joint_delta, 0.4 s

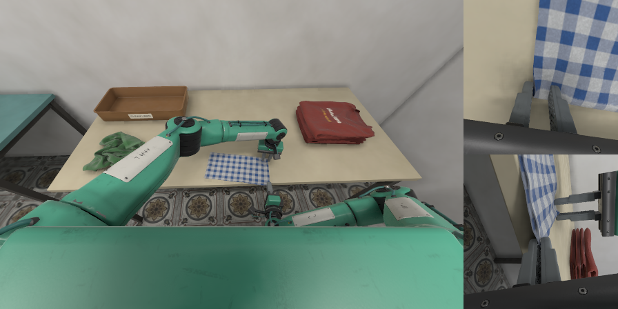R joints 40 40 -113 116 -47 -96 25, 425 -176 806, 97 -6 -25, 25 -1 97, 2. L joints 71 -13 -103 54 81 -74 -118, 569 -180 814, -3 1 -100, 13 99 1, 20. Torso joints 706. Base. Head 0 55. Camera 127 -2 1486, 57 0 -82, 0 -100 0

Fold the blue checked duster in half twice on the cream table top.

R500500500500503502500498 L499507500505499502499496 B500500500
